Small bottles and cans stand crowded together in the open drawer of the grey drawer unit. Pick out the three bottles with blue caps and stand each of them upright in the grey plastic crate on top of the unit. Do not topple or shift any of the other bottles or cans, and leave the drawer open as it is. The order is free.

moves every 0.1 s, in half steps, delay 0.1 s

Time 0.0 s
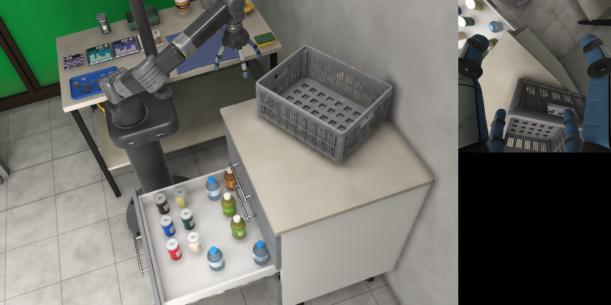C551 R478772580500600500595500531150t500414647i586500647m500586647r414500647e405745538

hold
R491502491498508498500t500506500i494500500m500494500r506500500e483490492
R479506474495518494500t500512500i489500500m500489500r511500500e456474480
R459512450491534491500t500511500i489500500m500489500r511500500e422462464
R440518428489550487500t500509499i490500499m500490499r510500499
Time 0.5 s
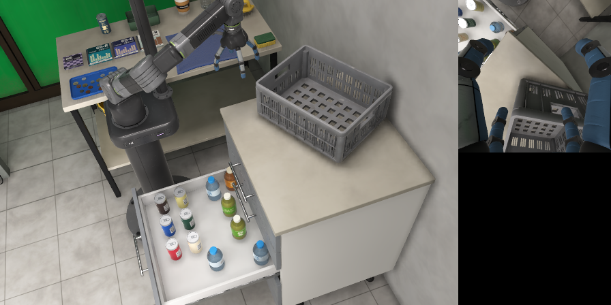C551 R475773577502600498597498524135t500425647i576500647m500576647r424500647e400742535

R425522411486562483500t500506500i489500500m500489500r511500500
R417524400484570482500t500505500i489500500m500489500r511500500
R413526396484574480500t500505500i488500500m500488500r512500500
R411526395482576480500t500507500i489500500m500489500r511500500
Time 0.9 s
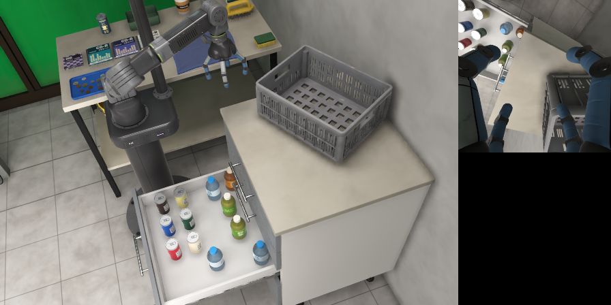C551 R464777563510599488599489490115t500432647i563500647m500563647r437500647e380737527

R411526395482576480500t500508500i489500500m500489500r511500500
R411526393482576480500t500508500i495500500m500495500r505500500
R415528394482576480500t500508500i495500500m500495500r505500500
R419530394484576480500t500509500i496500500m500496500r504500500
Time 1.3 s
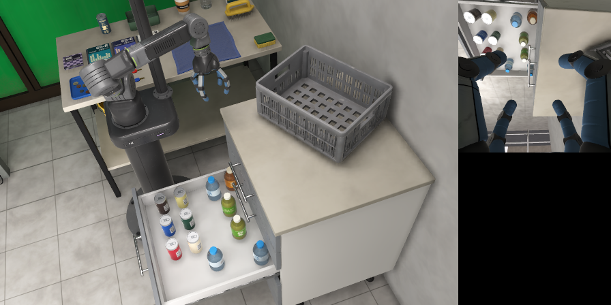C551 R450780546513596474585476454096t500442647i554500647m500554647r446500647e360734524

R425534397486576479500t500498500i498500500m500498500r502500500
R431538399488578479500t500504500i488500499m500488499r512500499
R442544401490578477500i499500500m500499500r501500500
R450550403492578477500
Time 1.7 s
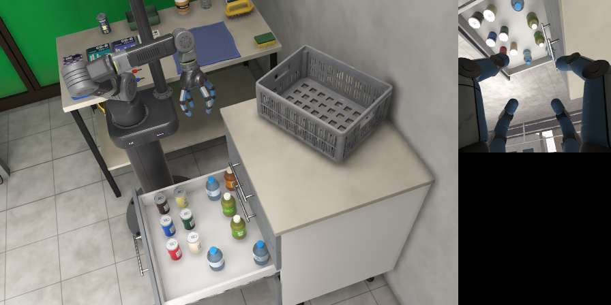C551 R439786530510592463556464426084t500446647i546500646m500546646r454500646e346734525

R460556406493576475500t500503500i499500500m500499500r501500500
R470560409495576474500i502500500m500502500r498500500
R479566412497576472500
R489572415499574472500
